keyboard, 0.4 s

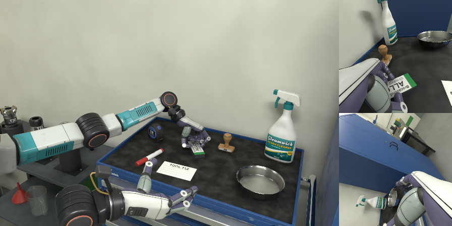R 15 399 541, 49 -9 87, 82 38 -42, 93, tips 15 -10 122, 21 103 119, 4 105 123, -13 105 119, -28 101 98. L 114 586 982, 6 88 -47, -99 0 -12, 15, tips 17 -23 104, 17 -73 105, 7 -33 79, -8 -30 72, -17 -31 64. Camera 1560, 1 40 92, 100 -2 0

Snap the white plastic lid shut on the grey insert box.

R> s1 L> s2 x3 thumb 0 1 0 index 0 -2 1 ring 0 0 -1
